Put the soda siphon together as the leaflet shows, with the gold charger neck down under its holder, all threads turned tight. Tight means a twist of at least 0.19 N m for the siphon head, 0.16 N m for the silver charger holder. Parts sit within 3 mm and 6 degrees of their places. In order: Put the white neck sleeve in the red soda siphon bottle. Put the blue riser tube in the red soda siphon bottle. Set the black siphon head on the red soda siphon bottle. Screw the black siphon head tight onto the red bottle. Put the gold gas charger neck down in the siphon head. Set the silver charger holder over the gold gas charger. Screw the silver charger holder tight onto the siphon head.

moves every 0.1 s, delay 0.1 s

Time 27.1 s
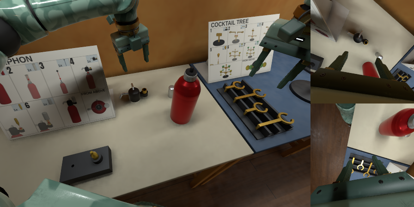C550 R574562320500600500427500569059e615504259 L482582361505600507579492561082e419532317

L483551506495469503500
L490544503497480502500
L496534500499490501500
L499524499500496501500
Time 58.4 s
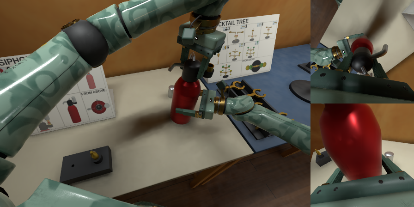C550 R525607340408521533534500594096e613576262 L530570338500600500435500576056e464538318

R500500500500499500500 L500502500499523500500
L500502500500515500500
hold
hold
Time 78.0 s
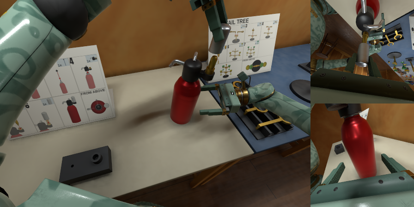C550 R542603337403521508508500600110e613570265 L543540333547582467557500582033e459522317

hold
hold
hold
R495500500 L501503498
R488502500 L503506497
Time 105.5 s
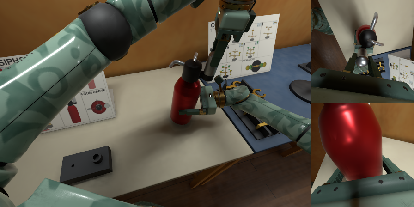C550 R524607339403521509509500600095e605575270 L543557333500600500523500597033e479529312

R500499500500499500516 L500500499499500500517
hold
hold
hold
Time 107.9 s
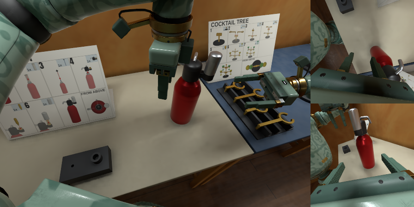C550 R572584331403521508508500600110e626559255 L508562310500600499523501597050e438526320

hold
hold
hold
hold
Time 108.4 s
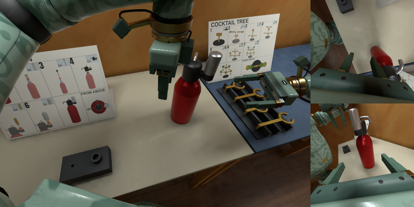C550 R572584331403521508508500600110e625559255 L508562310500600499524501597050e438526320

done
